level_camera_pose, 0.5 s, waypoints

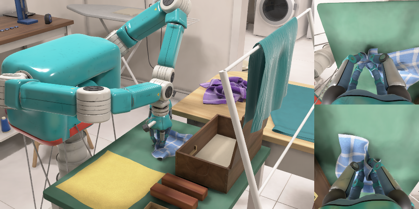R 3 717 1148, 0 100 -1, -20 1 98, 0, tips 0 -4 125, 7 0 126, 0 9 127, -6 0 128. L 0 712 1283, -7 100 6, 98 6 21, 8, tips 0 10 122, 7 0 122, 0 -11 122, -9 0 122. Base. Camera 737, -1 44 90, 100 1 0
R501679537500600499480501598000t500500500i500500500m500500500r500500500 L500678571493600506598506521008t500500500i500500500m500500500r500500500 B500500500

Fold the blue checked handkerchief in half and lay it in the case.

R500676537499600500480500598064t500467499i531500497m500529496r467500494 L501675571493600506598506521063t500527501i530500501m500473501r471500501
